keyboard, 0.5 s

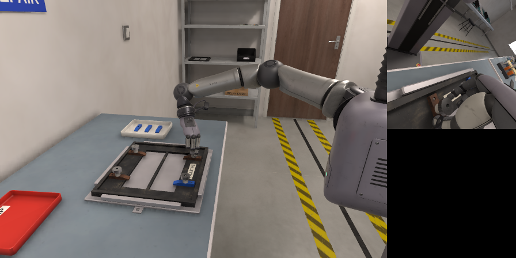R 2 417 783, 0 100 1, 25 1 -97, 20, tips 13 17 105, 12 62 106, 6 36 62, -9 34 55. Base. Camera 458, 0 40 92, 100 0 0

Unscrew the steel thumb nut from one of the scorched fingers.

> r1 e45
